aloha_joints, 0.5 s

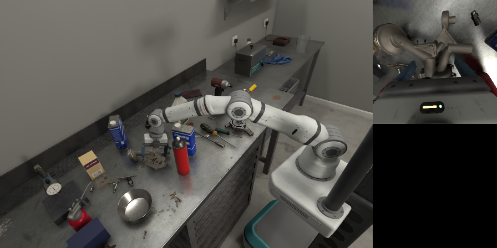R joints -41 60 50 12 59 -119, 613 542 63, 4 28 -96, -42 -87 -26, 100. Torso joints 526. Base. Camera -107 782 853, 65 -41 -64, -60 -79 -10
[-0.722, 1.043, 0.866, 0.216, 1.029, -2.075, 0.91, 0.526, 0.000, 0.000, 0.000]

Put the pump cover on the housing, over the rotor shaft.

[-0.726, 1.077, 0.846, 0.218, 1.013, -2.074, 0.91, 0.526, 0.000, 0.000, 0.000]
